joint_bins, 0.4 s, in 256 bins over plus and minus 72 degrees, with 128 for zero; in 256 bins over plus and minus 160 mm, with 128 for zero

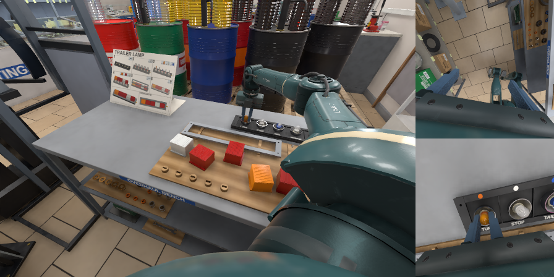R joints 83 63 -92 43 -87 82 40, 480 -620 47, 0 -1 -100, -87 -50 0, 18. L joints 143 61 -114 92 117 -112 31, 401 360 356, 0 -1 -100, 0 -100 1, 110. Torso joints 298. Base. Head -40 40. Camera 94 -55 476, 58 -49 -65, -64 -77 0

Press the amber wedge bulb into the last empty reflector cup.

127 127 128 127 129 128 127 75 128 128 128 128 128 128 128 255 128 128 128 128 128 128
